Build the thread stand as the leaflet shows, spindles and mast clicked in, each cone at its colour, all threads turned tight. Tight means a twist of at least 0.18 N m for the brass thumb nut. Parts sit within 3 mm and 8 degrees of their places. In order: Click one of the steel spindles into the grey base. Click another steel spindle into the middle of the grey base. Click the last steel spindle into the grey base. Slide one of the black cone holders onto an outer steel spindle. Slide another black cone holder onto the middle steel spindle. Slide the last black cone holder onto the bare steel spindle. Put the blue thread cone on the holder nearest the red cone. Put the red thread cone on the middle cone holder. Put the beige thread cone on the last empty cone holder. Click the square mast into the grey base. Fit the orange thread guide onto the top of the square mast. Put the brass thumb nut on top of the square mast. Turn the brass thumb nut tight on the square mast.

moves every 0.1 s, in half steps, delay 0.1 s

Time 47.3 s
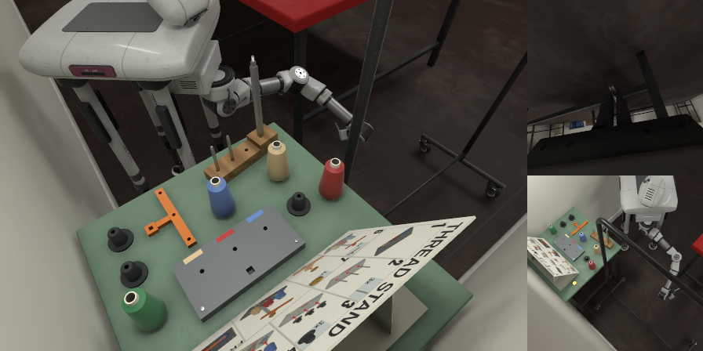C552 R579785531480571568404500472006e521703531

hold
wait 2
B498503494
B494508482
B490515468
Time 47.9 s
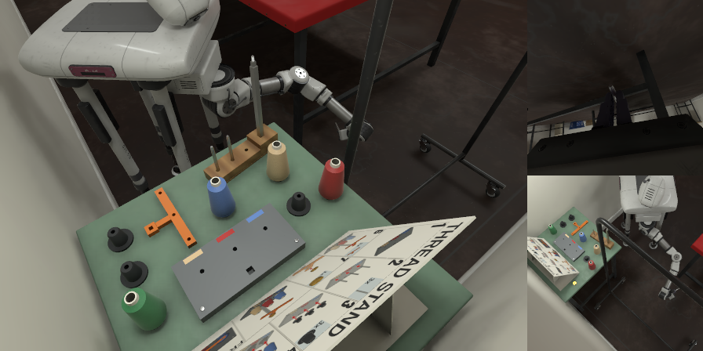C552 R579785530481570568404500473006e521703529

B486521456
B484526446
B481530436
B479533429
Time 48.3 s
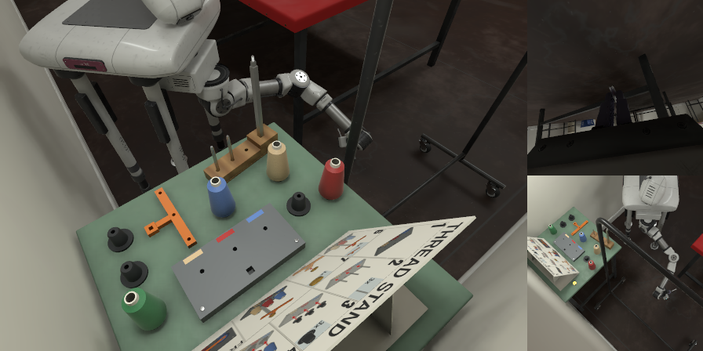C552 R578785514490570570401500486006e521703520

B478536425
B478537423
B478537423
B478535426
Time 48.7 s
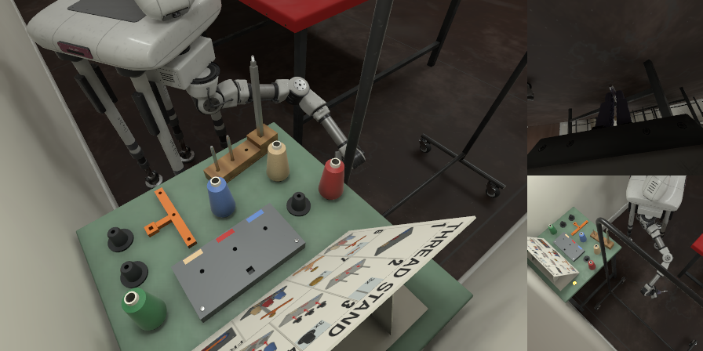C552 R573785489505570571400500508006e518703507

B480532431
B482528439
B485524448
B488519459
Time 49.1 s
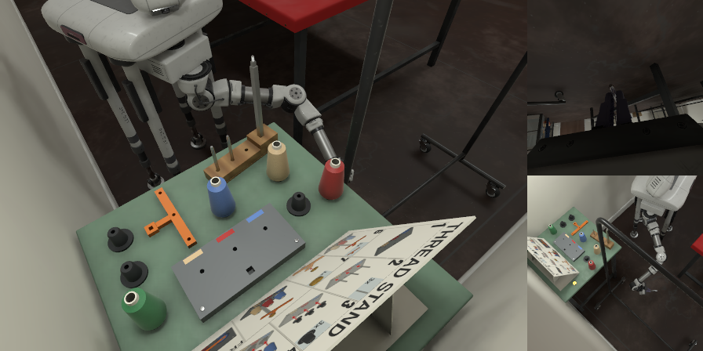C552 R564785468519570568404500527006e514703497

B491513472
B495507486
hold
hold
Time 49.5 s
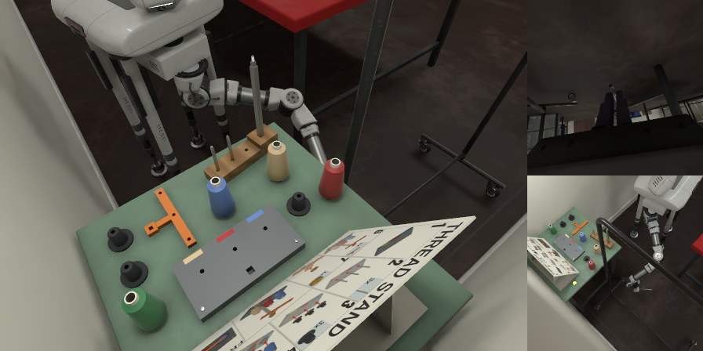C552 R560785461523570567406500533006e513703494

hold
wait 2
R500498500
R500494500e500494500
R500486500e500486500
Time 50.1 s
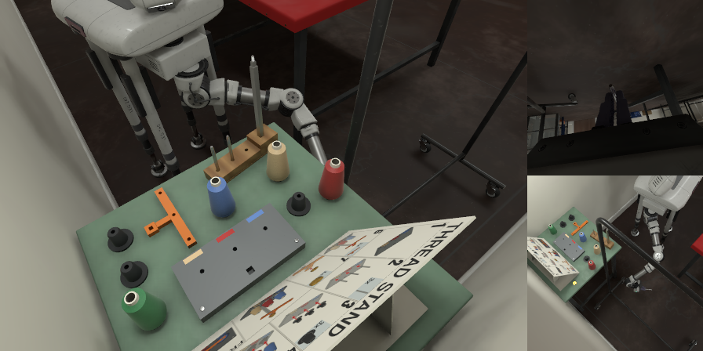C552 R560785461523570567406500533006e513702494

R500478500e500478500
R500472500e500472500
R500466500e500466500
R500460500e500460500
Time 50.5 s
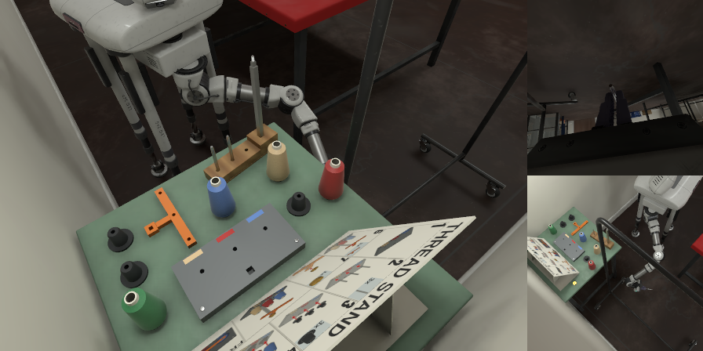C552 R560779461523570567406500533006e513697494

R500454500e500456500
R500448500e501452502
R500446500e501450502
R500450500e500450500
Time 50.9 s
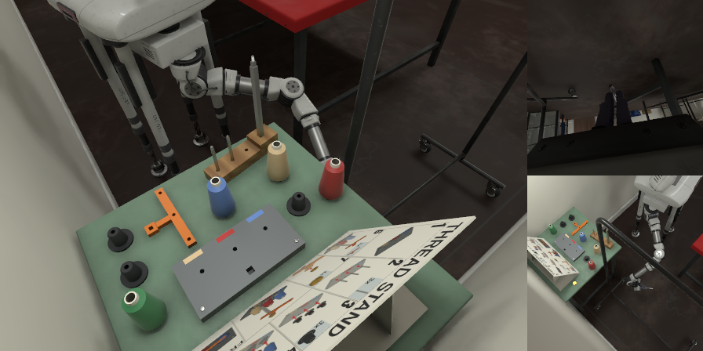C552 R560769461523570567406500533006e513687495

R500452500e500452500
R500452500e500454500
R500454500e500454500
R499456498e499454498
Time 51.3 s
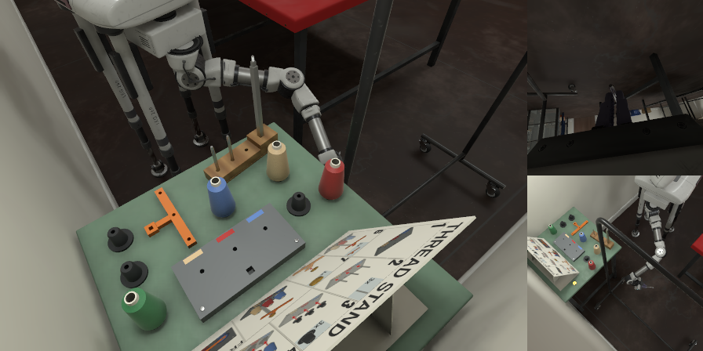C552 R560760461523570567406500533006e513677495

R499456498e499454498
R500454500e500454500
R500452500e501454502
R500458500e500458500
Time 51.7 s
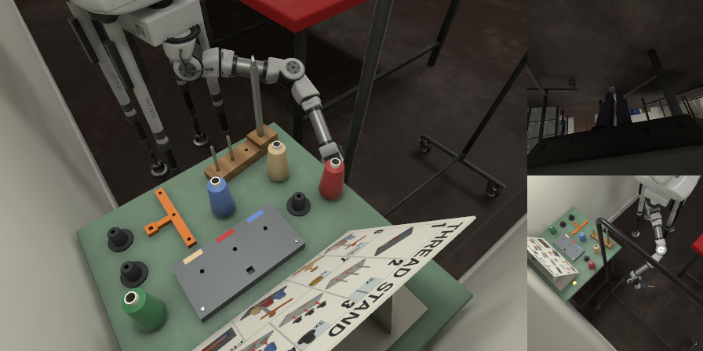C552 R560750461523571567406500533006e513667495

R500458500e500458500
R500458500e500458500
R500458500e500458500
R500458500e500458500
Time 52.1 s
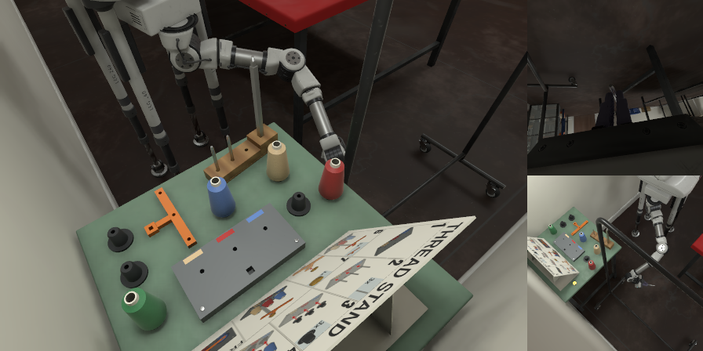C552 R560740461523571567406500533006e513659495

R500458500e500458500
R500458500e500458500
R500458500e500458500
R500460500e500460500
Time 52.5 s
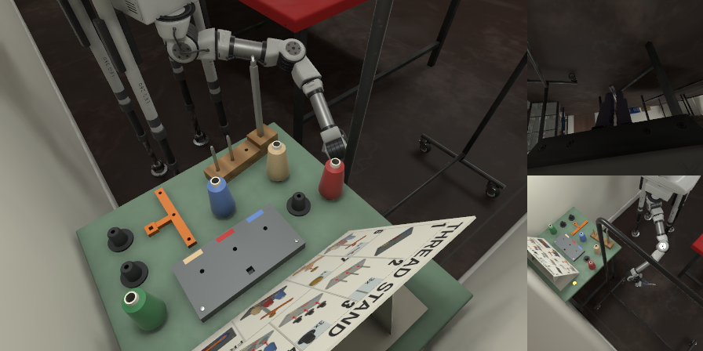C552 R560732461523571567406500533006e513650495

R500462500e499462498
R500458500e499458498
R500454500e500454500
R500456500e500456500
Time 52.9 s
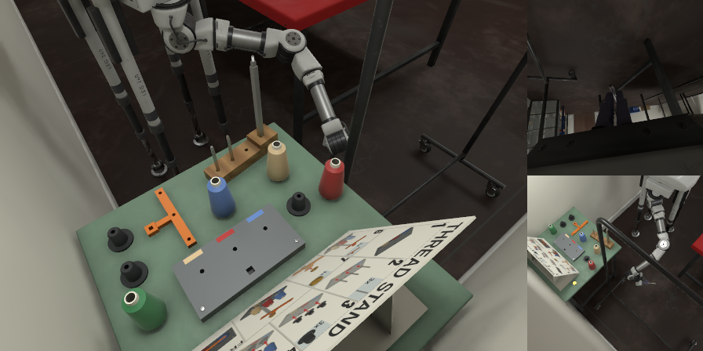C552 R560724461523570567406500533006e513641495

R500456500e500456500
R500458500e499456498
R500452500e500452500
R500454500e500454500
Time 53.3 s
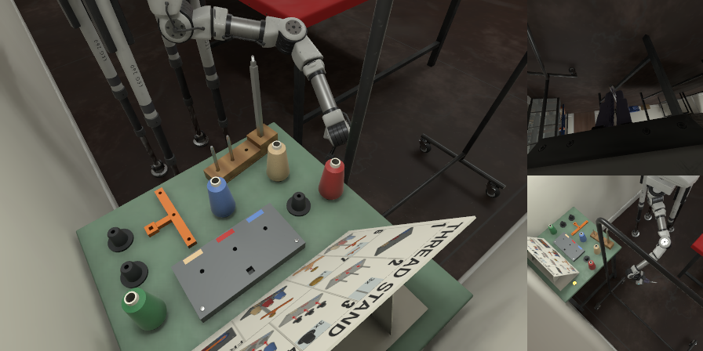C552 R560715461523571567406500533006e513632495

R500454500e500454500
R500456500e500454500
R500456500e500456500
R500456500e500458500
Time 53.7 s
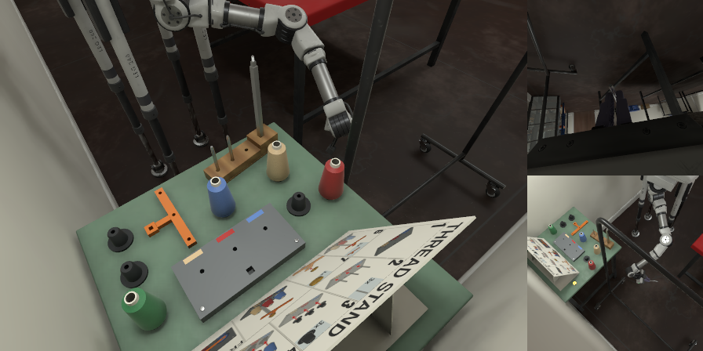C552 R560706461523571567406500533006e513623495

R500458500e500458500
R500458500e500458500
R500458500e500458500
R500458500e500458500
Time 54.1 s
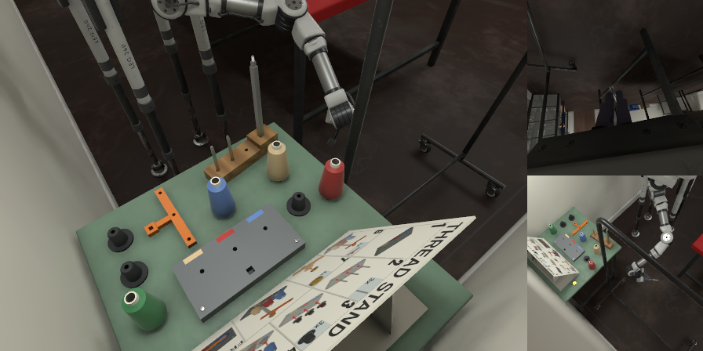C552 R560696461523571567406500533006e513614495

R500458500e500458500
R500460500e499460498
R500466500e499462496
R500474500e499470496
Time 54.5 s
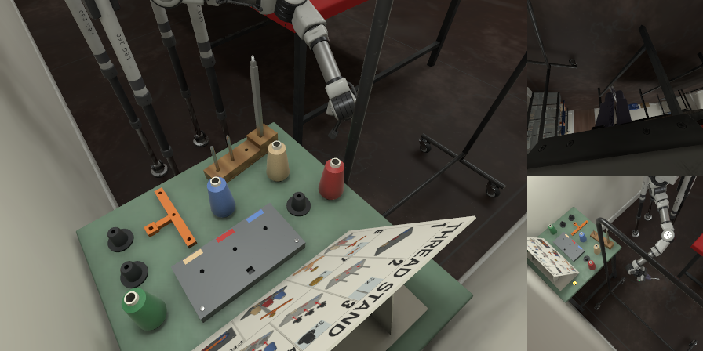C552 R560688461523570567406500533006e513606495

R500482500e499480498
R500488500e500488500
hold
hold
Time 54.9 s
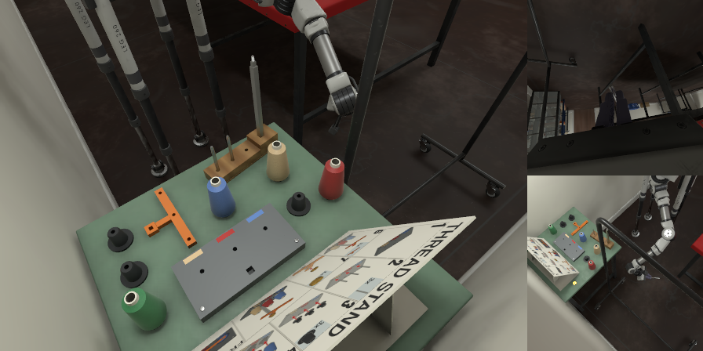C552 R560685461523571567406500533006e513603494

hold
R500494500
R500482500e500484500
R500466500e500466500
R500452500e501454502
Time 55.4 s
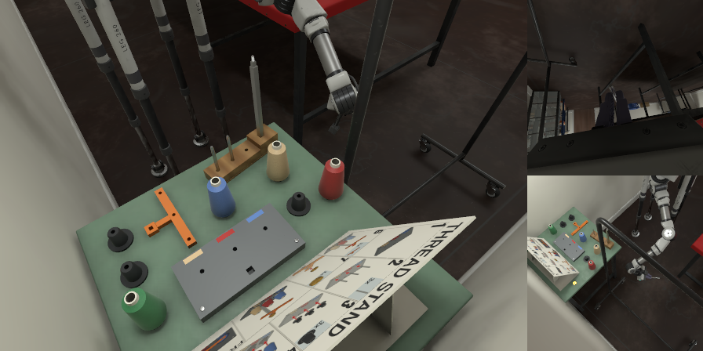C552 R560683461523570567406500533006e513599494

R500450500e501454502
R500448500e501452502
R500452500e500452500
R500454500e500454500
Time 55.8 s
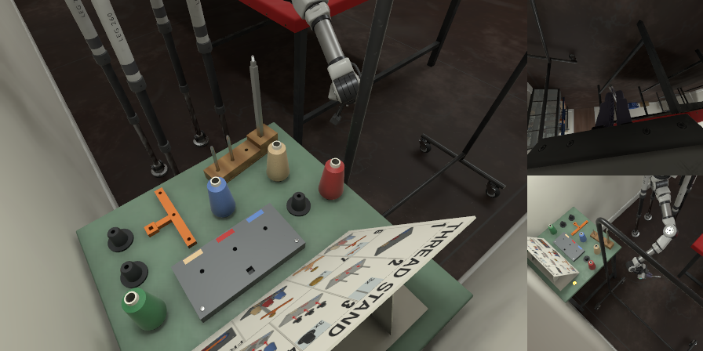C552 R560672461523570567406500533006e513589495

R500456500e500456500
R500460500e499458498
R500470500e499466496
hold
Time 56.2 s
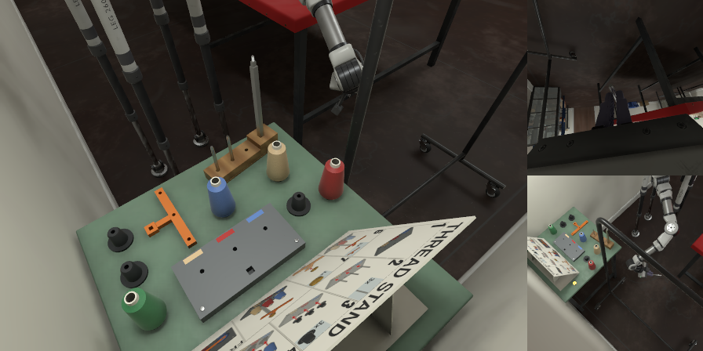C552 R560663461523571567406500533006e513581495

hold
hold
hold
hold
